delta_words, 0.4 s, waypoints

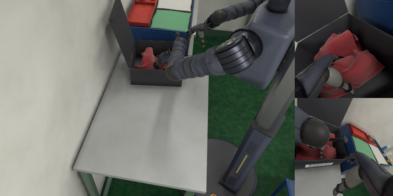R 287 852 1236, 0 100 0, -75 0 66, 96, tips 15 -9 124, 21 103 125, 4 103 125, -13 103 122, -28 102 104. L 120 1005 1209, 19 96 19, 98 -17 -9, 90, tips 16 5 125, 21 -100 126, 4 -100 125, -13 -97 122, -28 -98 106. Base. Camera 1055, 0 74 68, 100 0 0

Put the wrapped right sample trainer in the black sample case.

R right 0t500500500i500501500m500500499r500500500l500500500 L down 2 tipaway 0 close 1t499500501i500500501m500500500r500501500l500492495 B500500500
